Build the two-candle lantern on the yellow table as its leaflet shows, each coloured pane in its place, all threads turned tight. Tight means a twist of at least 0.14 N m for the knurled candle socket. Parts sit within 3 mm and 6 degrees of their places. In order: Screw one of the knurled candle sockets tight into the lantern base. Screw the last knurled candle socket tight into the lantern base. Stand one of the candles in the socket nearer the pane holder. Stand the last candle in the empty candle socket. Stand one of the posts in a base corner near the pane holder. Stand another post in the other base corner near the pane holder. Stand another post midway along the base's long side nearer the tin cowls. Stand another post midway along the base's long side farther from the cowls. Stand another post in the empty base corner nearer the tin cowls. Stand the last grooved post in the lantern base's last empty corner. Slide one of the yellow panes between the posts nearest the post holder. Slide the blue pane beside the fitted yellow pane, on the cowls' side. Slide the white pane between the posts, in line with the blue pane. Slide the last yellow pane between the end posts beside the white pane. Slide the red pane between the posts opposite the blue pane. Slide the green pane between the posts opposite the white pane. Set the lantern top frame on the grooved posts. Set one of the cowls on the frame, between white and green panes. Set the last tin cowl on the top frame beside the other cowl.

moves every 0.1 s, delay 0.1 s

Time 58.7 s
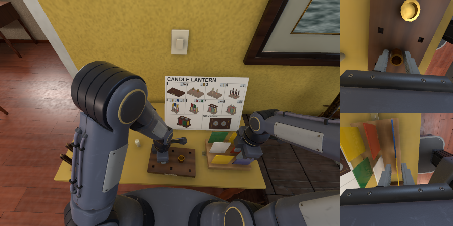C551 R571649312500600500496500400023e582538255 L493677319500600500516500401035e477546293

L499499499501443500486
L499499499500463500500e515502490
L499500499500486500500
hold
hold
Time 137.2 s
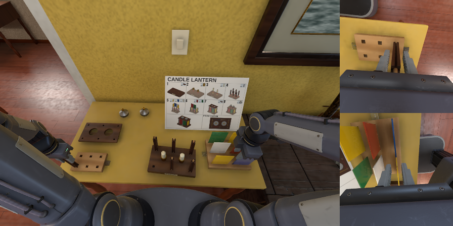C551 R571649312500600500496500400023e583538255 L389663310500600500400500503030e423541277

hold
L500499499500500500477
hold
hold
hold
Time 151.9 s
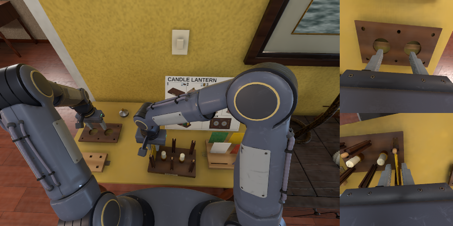C552 R484651320500600500401500511023e540546295 L406669356500600500400500504060e424554304

R528467496500490500500
R543480495500484500500e542491485
R554491494500478499500
R562498494500473499500
R564499494500470500500
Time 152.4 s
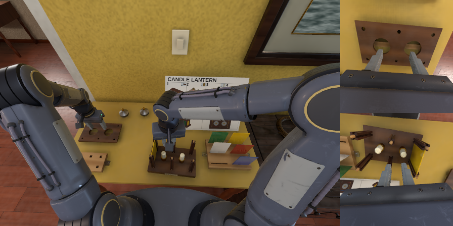C552 R503639319500600501401500483023e558540286 L406669356500600500400500504060e424554304

R566500494500468500500
R568500493500466499500
R566500493500466499500
R566500494499466499500
R567500494499465499500
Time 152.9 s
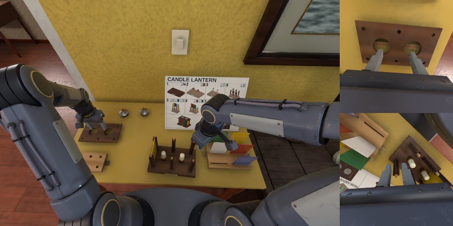C551 R537639316499600501427500431023e578538268 L406669356500600500400500504060e424554305

R567500494500465499500
R565504494500468499500
R564510494500470499500
R559523495500474500500
R553536496501479500500
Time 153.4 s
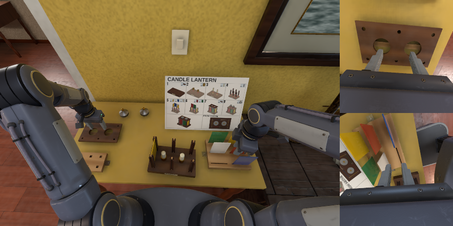C551 R571642314500600500477500403023e582537251 L406669357500600500400500504060e424554305

R538545497500485499500
R525546497500491499500
R511537499501496499500
R504526499
R500512499
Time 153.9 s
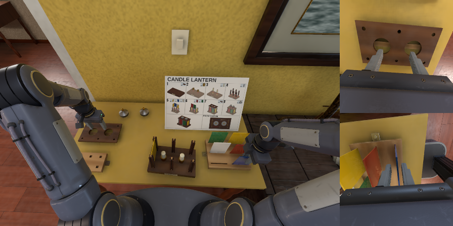C552 R585663312500600500496500400023e587541265 L406669356500600500400500504060e424554305

R500504499500500500500
L500499499
hold
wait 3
R499500500
hold
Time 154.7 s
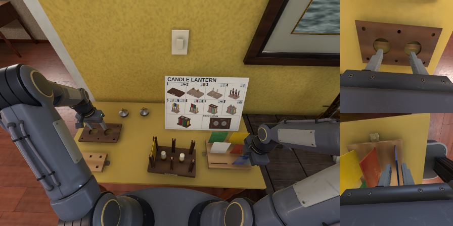C551 R585665312500600500497500400023e588542268 L406669357500600500400500504060e424554305

hold
hold
R500499499500500500478
hold
hold
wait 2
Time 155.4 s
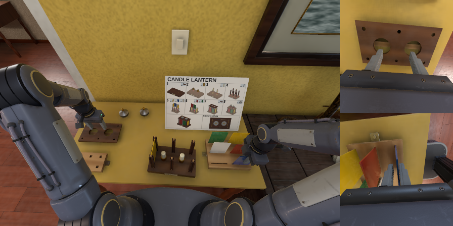C551 R585665313500600500497500400006e588542268 L406669357500600500400500503060e424554305

hold
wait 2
R500492499
R500483499
R499468500
R496457500
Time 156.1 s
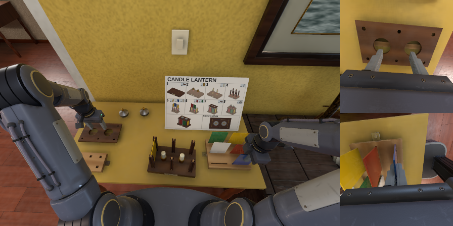C551 R585661312500600500496500400002e587541265 L406669357500600500400500504060e424554305

R485448502
R473446504
R460445507500501500500
R451447509
R444455510
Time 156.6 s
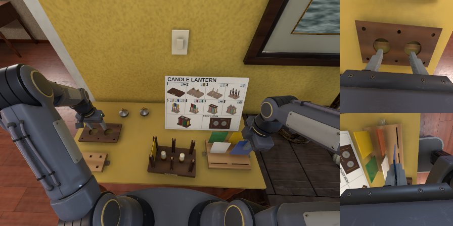C551 R572634315500600501496501400002e581537247 L406669357500600500400500503060e424554305

R440464510499501500500
R439479511499502500500
R438490511500502501500
R439498511500502501500
R439499511500502501500
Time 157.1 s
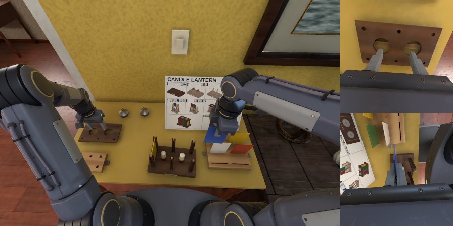C551 R541621321501600500493500400002e582537256 L406669357500600500400500504060e424554305

R439500511500502501500
R439500511
R440500510501501501500
R444500509501501500500
R451500508
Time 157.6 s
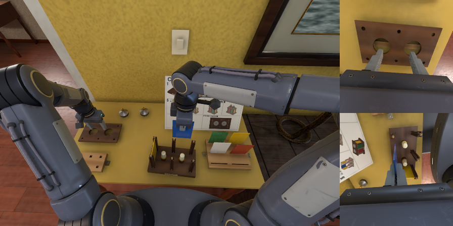C552 R510621326500600500491500400002e572540280 L406669356500600500400500503060e424554304

R460501507500501501500
R475501504
R488502502
R497505500
R500508499
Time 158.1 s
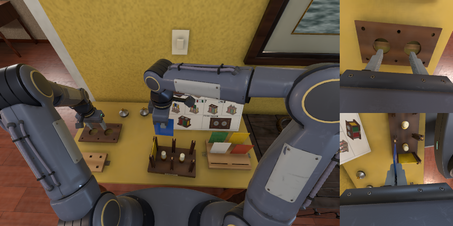C552 R495622329500600500489500401002e561543291 L406669356500600500400500504060e424554304

R501506499
hold
hold
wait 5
R502505498
R502511498
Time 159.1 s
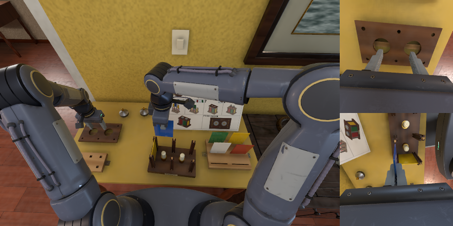C552 R495624329500600500489500401002e560543291 L406669356500600500400500504060e424554304

R502513499
R501512499
R501511499
R501509499
R501505499
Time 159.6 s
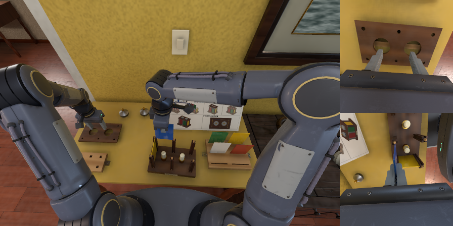C552 R495630329500600500490500401002e559544293 L406669356500600500400500504060e424554304

hold
hold
R502497499
R502489499
R500482499
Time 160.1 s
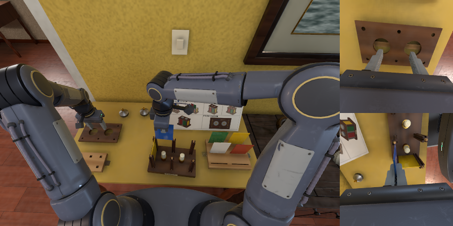C551 R495630329499600500489500401002e560544293 L406669357500600500400500503060e424554305

R500481498
R501488499
R501495499
hold
hold
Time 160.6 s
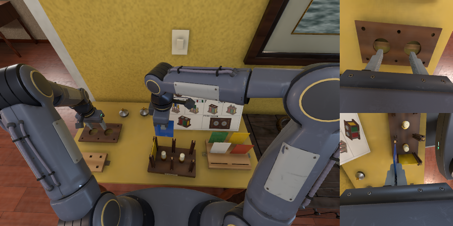C552 R495624329500600500490500401002e560543291 L406669356500600500400500504060e424554304

R501505499
R501510499
R501513499
R501513499
R501511499
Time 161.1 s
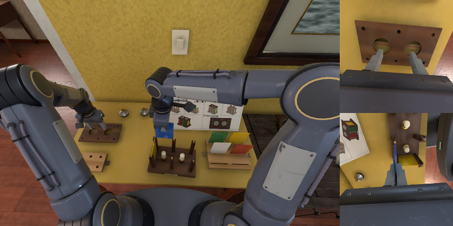C552 R495628329500600500490500401002e560543292 L406669356500600500400500504060e424554304

R501509499
R501505499
hold
hold
hold
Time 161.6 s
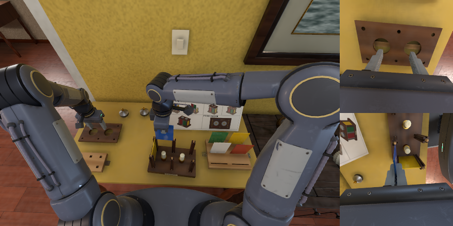C552 R495632329500600500489500401002e559544294 L406669356500600500400500503060e424554304

R501507499
R501517499
R501530499
R501539499
R501543499
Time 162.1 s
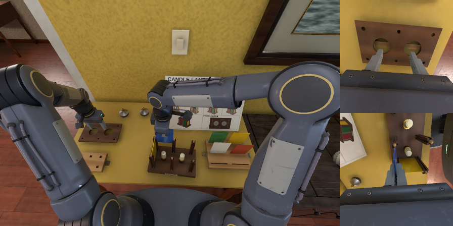C552 R495641329500600500489500401002e558546296 L406669356500600500400500503060e424554304

R501541499
R501531498
R500523498
R501515499
R501511499
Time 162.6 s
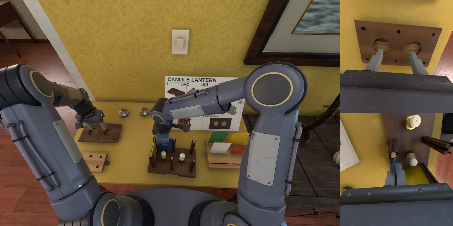C552 R495658329500600500489500401002e552551304 L406669356500600500400500504060e424554304

R501506499
hold
hold
R501501499500500500520
hold
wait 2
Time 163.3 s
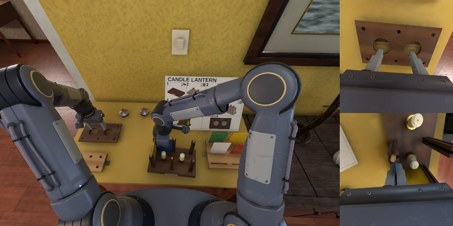C551 R495660329500600500490500401002e551552305 L406669356500600500400500503060e424554305

hold
R500499499
hold
hold
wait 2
R501491499
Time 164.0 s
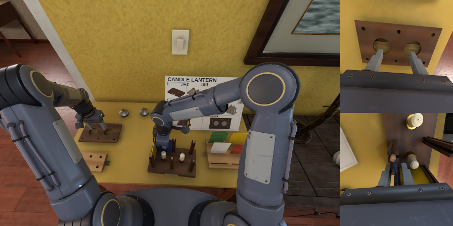C552 R495661329500600500490500401022e551552305 L406669356500600500400500504060e424554304

R502481499
R505468499
R511458499
R523452498
R536453497500499500500
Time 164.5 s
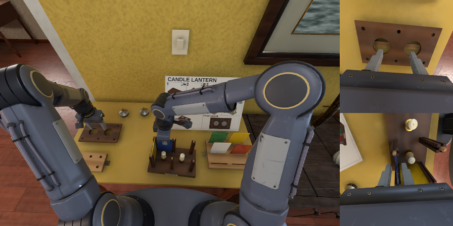C552 R497649329500600500489500401022e556548299 L406669356500600500400500504060e424554304

R550461497500498500500
R558474496
R563488496500498499500
R564499496500498499500
R564514497499498499500
